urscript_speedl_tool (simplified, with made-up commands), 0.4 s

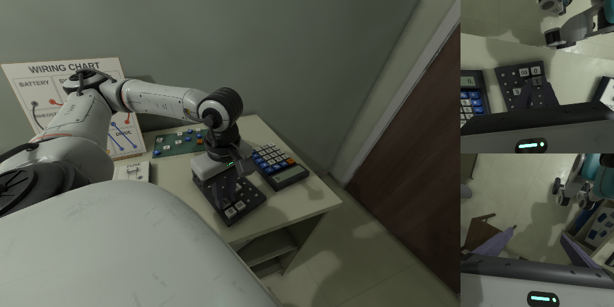R 444 109 -241, 0 100 0, -66 0 75, 128. L -15 384 264, 0 100 0, -80 0 -60, 24. Base. Head 49 40. Camera 434, 0 64 77, 100 0 0

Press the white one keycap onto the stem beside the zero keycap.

right: speedl(in_tool([0.000, 0.000, 0.000, 0.00, 0.00, 0.00]), a=5)
right: rq_move(0)
left: speedl(in_tool([-0.002, -0.001, 0.027, 0.00, 0.00, 0.00]), a=5)
left: rq_move(255)
set_base([0.000, 0.000, 0.000])
set_head([0.00, 0.00])
